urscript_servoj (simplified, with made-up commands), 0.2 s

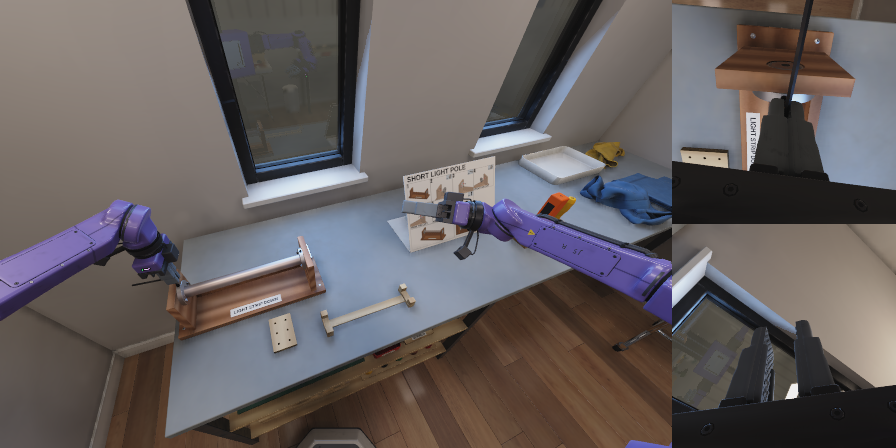R joints 101 66 66 95 27 -55 -51, 569 -171 379, 27 96 -5, -71 24 66, 22. L joints 97 76 75 97 58 99 95, 487 436 202, -1 3 -100, 97 25 0, 3. Torso joints 841. Base. Head 0 45. Camera 132 0 760, 71 0 -71, 0 -100 0
right: servoj([1.7626, 1.1460, 1.1511, 1.6656, 0.4746, -0.9520, -0.8900])
right: rq_move(195)
left: servoj([1.6870, 1.3251, 1.3088, 1.6964, 1.0204, 1.7271, 1.6605])
left: rq_move(246)
set_torso([0.841])
set_base([0.000, 0.000, 0.0000])
set_head([0.0007, 0.7848])

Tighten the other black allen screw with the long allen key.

left: servoj([1.6851, 1.3242, 1.3049, 1.6956, 1.0227, 1.7183, 1.6300])
left: rq_move(255)
set_base([0.000, 0.000, -0.0001])
